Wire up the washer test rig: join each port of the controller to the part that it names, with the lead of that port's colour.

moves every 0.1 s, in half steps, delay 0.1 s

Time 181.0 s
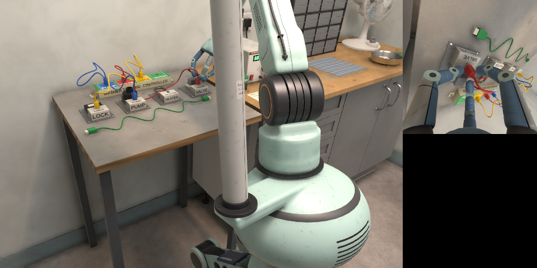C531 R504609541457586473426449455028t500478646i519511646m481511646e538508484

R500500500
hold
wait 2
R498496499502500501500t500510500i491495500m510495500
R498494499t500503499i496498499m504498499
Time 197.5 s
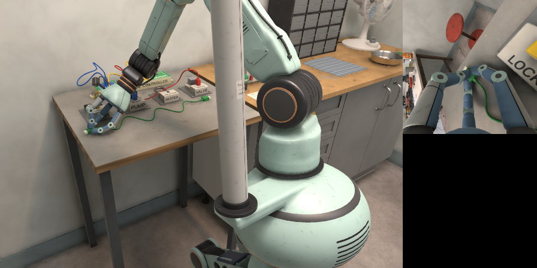C531 R422621462440566455552576539008t500493642i514502646m485503646e503509463

R500502500
R500498500
R501484498t500505498
R507466494501500498500i477495487
R519442493508500492500
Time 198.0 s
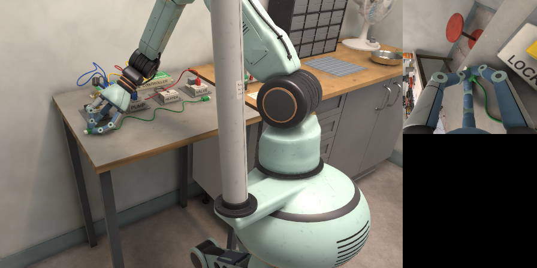C531 R422621462440566455553576539007t500493642i513502646m485503646e503509463

R530424496514500482500m523495488
R540408508521500469500
R548406522526500460500
R553420539531502456500
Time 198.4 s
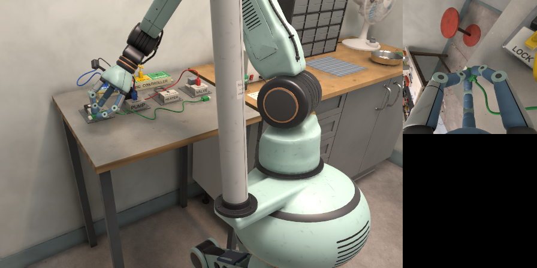C531 R427607461446574460559567544007t500494643i513503646m485504646e514497453

R556440553533502454500
R557460563532502452500
R559474569532502452500i477495487
R562484574534502451500t500504498
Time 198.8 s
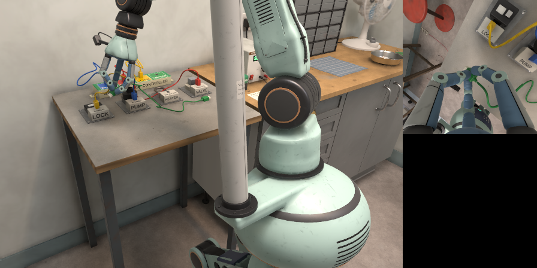C531 R441591472477596482578529555007t500494643i513503646m485504646e523490446

R562490574534500451500
R562498574534500451500
R564504573534502451500m524495487
R567508575534502451500i477496487
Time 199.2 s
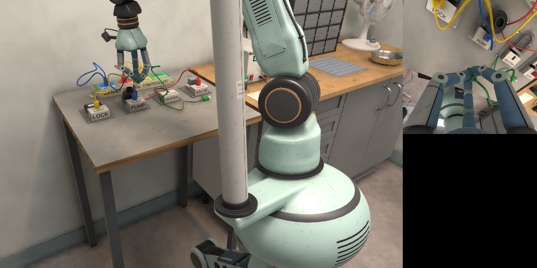C531 R456589488511599505581488557007t500494643i513503646m485504646e519492447

R566516573532500452500
R566536573533500454500t500503498i476496487
R555554570528500459500m524495487
R530562571521500469500
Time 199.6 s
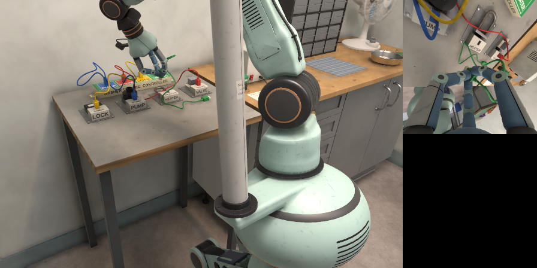C531 R471593505544586527571449548007t500494643i513503646m486504646e511498451

R500560568512500482500
R487550549
R487540528t500503499
R493526512502500499500
